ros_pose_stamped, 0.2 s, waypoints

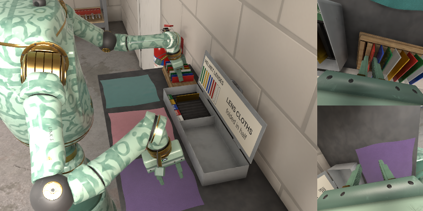R 351 -382 123, 26 -1 -97, -96 1 -26, 50. L 582 268 55, 26 -3 -97, 6 100 -1, 10. Base. Camera 160 -998 861, 19 78 -59, 97 -24 0
right_pose: {position: {x: 0.3514, y: -0.3815, z: 0.1230}, orientation: {x: -0.695, y: 0.706, z: -0.097, w: 0.090}}
right_gripper: {position: 0.0498}
left_pose: {position: {x: 0.5817, y: 0.2679, z: 0.0555}, orientation: {x: 0.029, y: 0.991, z: -0.009, w: 0.131}}
left_gripper: {position: 0.0104}
base: {forward: 0.0000, left: 0.0000, turn_left: 0.000}

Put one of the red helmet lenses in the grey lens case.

right_pose: {position: {x: 0.3515, y: -0.3816, z: 0.1229}, orientation: {x: -0.694, y: 0.707, z: -0.099, w: 0.093}}
left_pose: {position: {x: 0.5817, y: 0.2680, z: 0.0560}, orientation: {x: 0.028, y: 0.991, z: -0.009, w: 0.131}}
left_gripper: {position: 0.0022}
base: {forward: 0.0000, left: 0.0003, turn_left: 0.000}
